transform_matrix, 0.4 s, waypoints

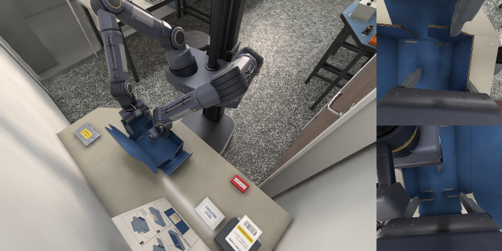R 479 -140 83, 5 17 -98, 97 -26 0, 103. L 459 -47 15, -4 -24 -97, -97 26 -3, 89. Base. Camera 767 327 839, -45 -29 -85, -51 86 -3
right matrix: 0.252 0.966 0.049 0.479 0.951 -0.257 0.174 -0.140 0.181 0.003 -0.984 0.083; gripper: 0.103
left matrix: -0.258 -0.965 -0.038 0.459 -0.936 0.260 -0.237 -0.047 0.239 -0.026 -0.971 0.015; gripper: 0.089
base: 0.000 0.000 0.000

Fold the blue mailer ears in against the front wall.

right matrix: 0.252 0.967 0.047 0.477 0.951 -0.256 0.170 -0.136 0.176 0.002 -0.984 0.073; gripper: 0.104
left matrix: -0.254 -0.965 -0.064 0.460 -0.937 0.262 -0.232 -0.048 0.241 0.001 -0.971 0.007; gripper: 0.090
